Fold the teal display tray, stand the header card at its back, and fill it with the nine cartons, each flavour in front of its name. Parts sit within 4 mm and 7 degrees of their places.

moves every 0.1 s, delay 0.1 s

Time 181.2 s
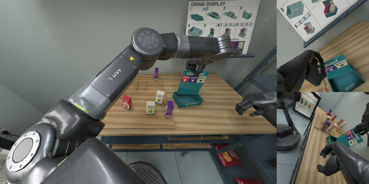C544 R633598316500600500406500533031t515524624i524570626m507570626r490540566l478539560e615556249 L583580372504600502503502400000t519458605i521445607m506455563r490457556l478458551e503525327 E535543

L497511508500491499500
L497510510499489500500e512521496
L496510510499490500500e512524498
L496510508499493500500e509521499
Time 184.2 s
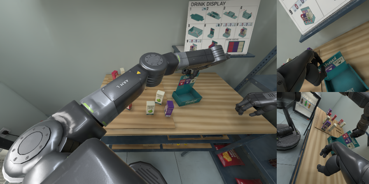C544 R633598316500600500406500533031t515524624i524570626m507570626r490540566l478539560e615556249 L582589379504600502523501403000t519459606i519444607m506455563r490457556l478458551e510541325 E535543

L494502508497505499500e495504504
L497504502e499504500
L498505499e501504499
hold
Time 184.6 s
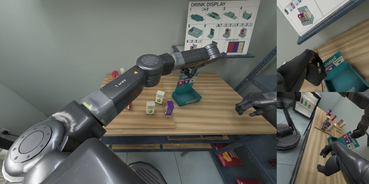C544 R633598316501600500406500533031t515524624i524570626m507570626r490540566l478539560e615556248 L581590382505600498518497402000t519459606i519444607m506455563r490457556l478458551e508543327 E535543

L499502499
hold
hold
hold
L499500499t500494497i501506497
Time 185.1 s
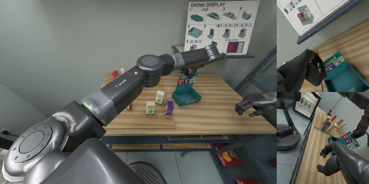C544 R633599316500600500406500533031t515524624i524570626m507570626r490540566l478539560e615556249 L581591382505600498518497402000t519459605i519444607m506455563r490457556l478458551e509543328 E535543

L499499499t500498499i500502499
Lt500501500i500499500
L498498499t500502500
Lt500503500i500498500
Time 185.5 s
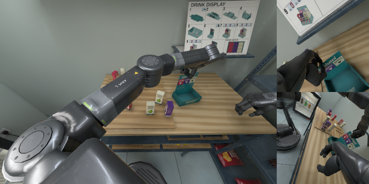C544 R633599316500600500406500533031t515524624i524570626m507570626r490540566l478539560e615556249 L581591382505600498518497402000t519459605i519443607m506455563r490457556l478458551e509543327 E535543

L498495499t500503500i499497500
L498488499t500507502i499494500m500501502r500501501l500501501
L498480499t499509502i499494501m500501505r500503503l500500503
L498475499i499495501m500500506r500502506l500501503
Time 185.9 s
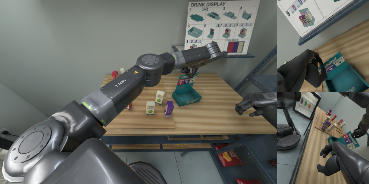C544 R633599316500600500406500533031t515524624i524570626m507570626r490540566l478539560e615556249 L581588382505600498518497402002t519464606i518439607m506455564r490458556l478459552e509542327 E535543

L498474499t499505501m500500506l501502506
L498475499t500502499m500500506r500500503
L498479499t500501499m500501505r500500502l500500503
L497487499m500500502r500500502l500500502
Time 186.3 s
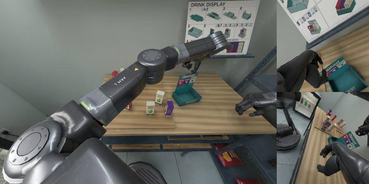C544 R633599316500600500406500533031t515524624i524570626m507570626r490540566l478539560e615556249 L581578382505600498518497402010t518471607i517435608m506456571r490460562l479461557e510538325 E535543

Lm500500502r500500502
Lr500500502
Lr500500502l501500501
Lr500500502
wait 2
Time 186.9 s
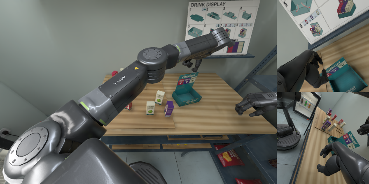C544 R633599316500600500406500533031t515524624i524570626m507570626r490540566l478539560e615556249 L581576382505600498518497402010t518471606i517435608m506456574r490460566l479461560e510536325 E535543

L496499500
hold
hold
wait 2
Lt500502503i500497505m500500503
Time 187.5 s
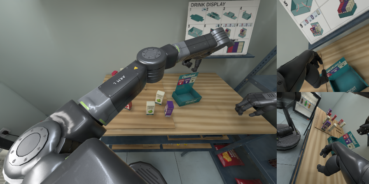C544 R633599316500600500406500533031t515524624i524570626m507570626r490540566l478539560e615556249 L580576382505600498518497402010t518471606i517435608m506456574r490460566l479461560e510536325 E535543

Lt500512513i499486514m499499518
Lt501527518i501472517m498480541
Lt499532514i503468511m500447546
Lt499528505i505477504m501445532
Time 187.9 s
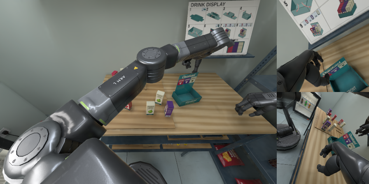C544 R633599316500600500406500533031t515524624i524570626m507570626r490540566l478539560e615556249 L580576382505600498518497402043t519489622i517413625m505449605r490460566l479461560e510536325 E535543

Lt497516499i506490500m502457511
Lt498508498i504495499m501480500
Lt498504499i502497499
hold
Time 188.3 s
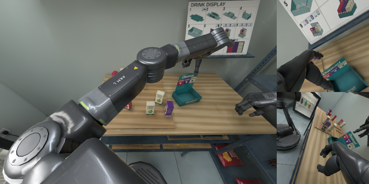C544 R633599316500600500406500533031t515524624i524570626m507570626r490540566l478539560e615556249 L580576382505600498518497402096t516510624i523397625m506397626r490460566l479461560e510536325 E535543

Lm500499500
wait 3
Le501506500
Le502511499
hold
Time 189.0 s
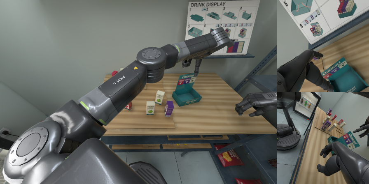C544 R633599316500600500406500533031t515524624i524570626m507570626r490540566l478539560e615556249 L580576382505600498518497402096t515512623i523396625m506394625r490460566l479461560e510536325 E535543

hold
hold
hold
L497495496502507501500t500494501i500502500m500502500
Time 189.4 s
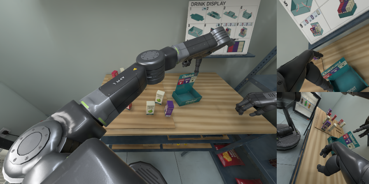C544 R633598316500600500406500533031t515524624i524570626m507570626r490540566l478539560e615556248 L580575382505600498518497402096t515512623i523396625m506394625r490460566l479461560e510538325 E535543

L496491492504514503500t500488501i500507500m500508500
L490490489507521505500t500485501i500511500m500512500
L484492486509526506500t500494500m500512500
L478495484510528506500t500494500i501503499m500505500
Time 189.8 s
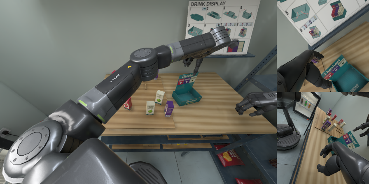C544 R633598316500600500406500533031t515524624i524570626m507570626r490540566l478539560e615556248 L579573379501600503500503400084t515501624i523404626m506401625r490460566l479461560e502538332 E535543

L476498483510528506500i500504500m500505500
L475501484510528507500t500494500i500503500m500501500
L474504484510529508500t500490501i500506501m500505500r500500498l500500498e454503516
L473506484510529507500t500501500i500501500m500502500r500500501l500501500e455502513
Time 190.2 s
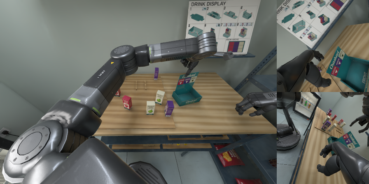C544 R633598316500600500406500533031t515524624i524570626m507570626r490540566l478539560e615556248 L570572374496598519461516410072t515496624i523410625m506408625r490460566l479461560e483539342 E535543

L472506485509528507500t500503500r500500501e454502510
L472508485509528507500r500500501l500500501e456503507
L472509486509529507500
L472511487510529507500
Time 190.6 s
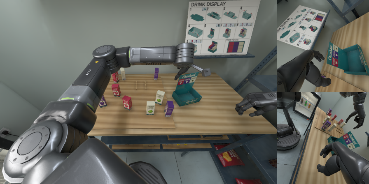C544 R633598316500600500406500533031t515524624i524570626m507570626r490540566l478539560e615556249 L559575368497594535426522436070t515495624i524411625m506411625r490460566l479462560e464540346 E535543

L472513488510528507500
L472515488510528507500
L473516488509528507500
L473518489509528507500
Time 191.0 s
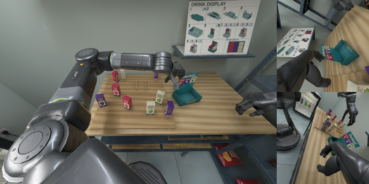C544 R633598316500600500406500533031t515524624i524570626m507570626r490540566l478539560e615556249 L549580363505587548405520475070t515496624i524411625m506411625r490460566l479461560e445544346 E535543

L474519490510528507500e461501490
Re499499502 L476520491510528506500e466500490
L480519493509526506500
L485519495507521506500
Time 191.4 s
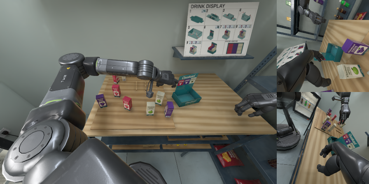C544 R633599317501600500406500533031t515524624i524570626m507570626r490540566l478539560e615556249 L539589360519581556402511517070t515496624i524411625m506411625r490460566l479461560e429546343 E535543

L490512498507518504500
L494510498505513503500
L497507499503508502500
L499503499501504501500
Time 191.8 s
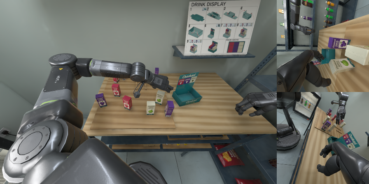C544 R633598316501600500406501533031t515524624i524570626m507570626r490540566l478539560e615556249 L534594358528577557409502542070t515496624i524411625m506411625r490460566l479461560e423545340 E535543

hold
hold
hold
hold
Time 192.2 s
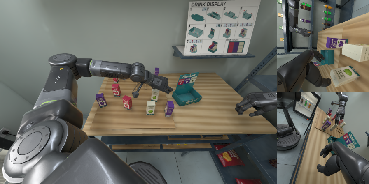C544 R633598316501600500406501533031t515524624i524570626m507570626r490540566l478539560e615556249 L534596358530577557411501545070t515496624i524411625m506410625r490460566l479461560e422546340 E535543

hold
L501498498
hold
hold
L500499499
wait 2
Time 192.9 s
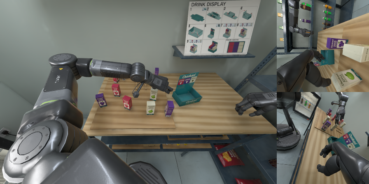C544 R633598316501600500406501533031t515524624i524570626m507570626r490540566l478539560e615556249 L534595358530577557411501545070t515496624i524411625m506410625r490460566l479461560e423545340 E535543

L493499505500497501500
L487499511500493501500
L483499515501491500500
L482499516501491500500
L485499513500492500500
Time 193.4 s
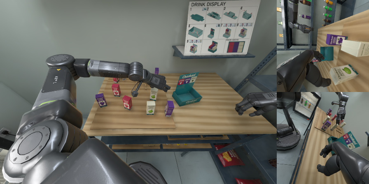C544 R633598316501600500406501533031t515524624i524570626m507570626r490540566l478539560e615556249 L530595362524577559408500538070t515496624i524411625m506410625r490460566l479461560e420546339 E535543

L490499508500494500500
L496499503
hold
hold
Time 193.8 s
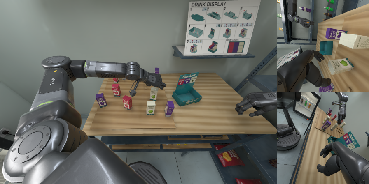C544 R633598316501600500406501533031t515524624i524570626m507570626r490540566l478539560e615556249 L526595367520577561405500530070t515496624i524411625m506410625r490460566l479461560e417547338 E535543

hold
L499511499t500495500i500506500m500505500
L499523499
L499526499t500495500i500506500m500505500
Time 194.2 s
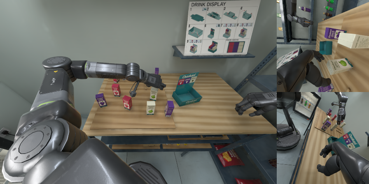C544 R633598316501600500406501533031t515524624i524570626m507570626r490540566l478539560e615556249 L525599367519577561405500530066t515494624i524414625m506413625r490460566l479461560e417547338 E535543

L500519499t500496500i500505500m500505500
L500510499t500496500i500505500m500505500
L500503498t500496500i500505500m500505500
Lt500496500i500505500m500505500
